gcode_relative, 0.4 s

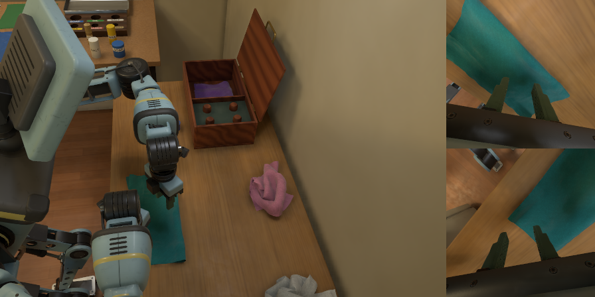R 374 -154 83, 2 1 -100, 56 83 2, 43. L 462 -26 105, -3 -1 -100, 52 -85 -1, 40. Base. Camera 460 -595 959, 18 64 -74, 98 -19 7

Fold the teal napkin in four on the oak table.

T1 G91 G1 X-2.6 Y-1.2 Z-10.0 A-0.6 B-1.7 C14.4 S43.2
T2 G91 G1 X10.0 Y-49.9 Z-16.8 A-0.9 B1.7 C-14.4 S40.2
